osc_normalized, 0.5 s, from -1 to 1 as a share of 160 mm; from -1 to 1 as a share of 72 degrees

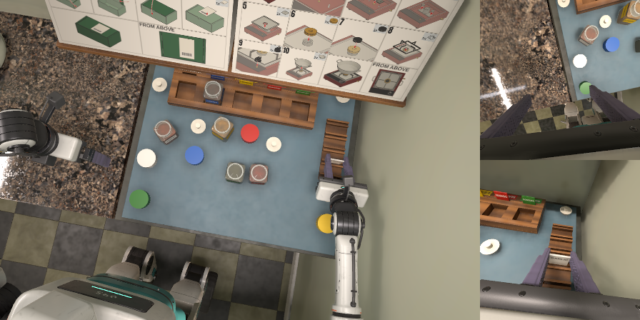R 633 -483 91, 72 6 -69, 9 -100 0, 43. L 439 175 279, 0 0 -100, 0 -100 0, 128. Base. Camera 401 -239 1158, 15 3 -99, 26 -96 1

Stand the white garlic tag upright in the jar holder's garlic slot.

[0.170, 0.578, 0.246, 0.000, 0.002, -0.070, 0.49, 0.000, 0.000, 0.000, 0.000, 0.000, 0.000, -1.00, 0.000, 0.000, 0.000]
